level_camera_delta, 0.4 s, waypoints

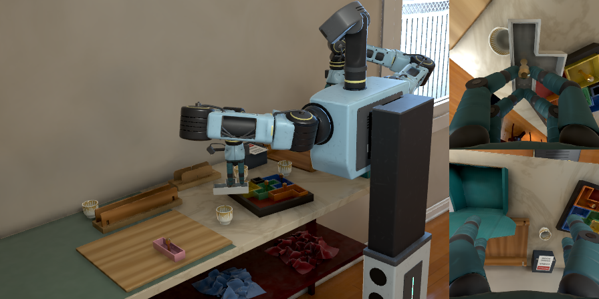R 388 572 2001, 0 100 0, -72 0 -69, 112, tips 19 -66 131, 19 66 131, -19 66 131, -19 -66 131. L -4 736 1715, 0 100 1, 1 -1 100, 9, tips 19 12 130, 19 -12 130, -19 -5 130, -19 5 130. Base. Camera 872, -2 34 94, 100 6 0

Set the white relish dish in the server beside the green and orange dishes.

R500500500 L554503533501588499491t500482492i500529484m500528481r500472481 B500500500
